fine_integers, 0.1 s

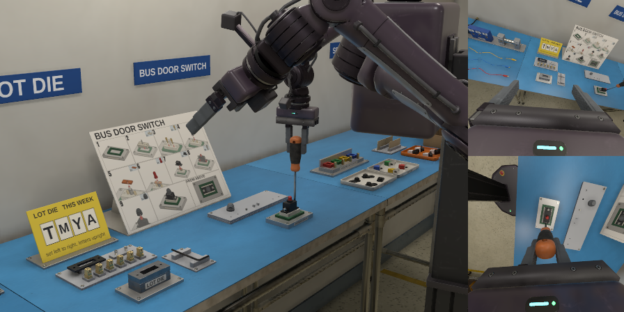R 356 -186 1107, 0 -1 -100, 100 4 0, 31. L 255 463 1328, 73 -23 -64, -16 -97 16, 110. Base. Camera -199 1287 1510, 44 -86 -26, -89 -46 0
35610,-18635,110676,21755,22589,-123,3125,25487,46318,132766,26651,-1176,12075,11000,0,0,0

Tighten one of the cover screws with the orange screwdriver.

35447,-18692,110535,26493,16766,-32,2172,25512,46305,132774,26657,-1185,12089,11000,-5,-5,1
